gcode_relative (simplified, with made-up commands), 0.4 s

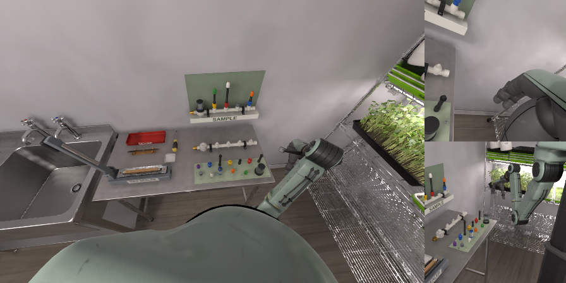R 569 -148 248, 0 0 -100, 100 -3 0, 115, tips 20 -12 148, 30 121 150, 8 124 150, -13 48 80. Base. Head 25 51. Camera 100 30 818, 57 27 -78, 42 -91 0

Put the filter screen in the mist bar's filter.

G91 G1 X-19.6 Y73.2 Z-35.2 A0.0 B-0.1 C-7.1 S82.9
M100 (thumb) 0.2 13.8 0.4
M100 (index) -0.1 -14.2 -0.1
M100 (middle) -0.1 -14.4 -0.1
